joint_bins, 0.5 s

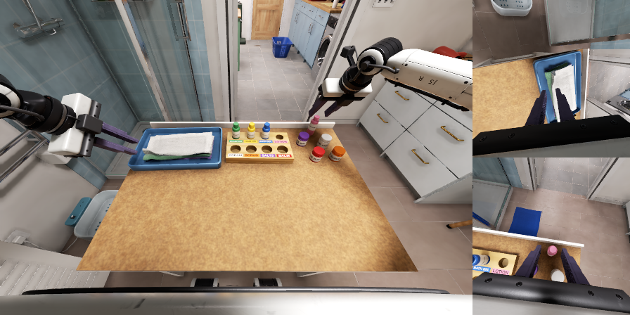R joints 95 46 -95 74 -101 65 31, 674 -325 117, 47 0 -88, 1 -100 0, 52. L joints 81 79 -75 119 -95 68 -51, 479 314 133, 43 -21 -88, 90 2 43, 24. Torso joints 289. Base. Head 0 50. Camera 147 0 474, 64 0 -76, 0 -100 0

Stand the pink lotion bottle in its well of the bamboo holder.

127 128 128 125 129 126 125 103 128 128 128 128 128 128 128 48 128 128 128 128 128 128
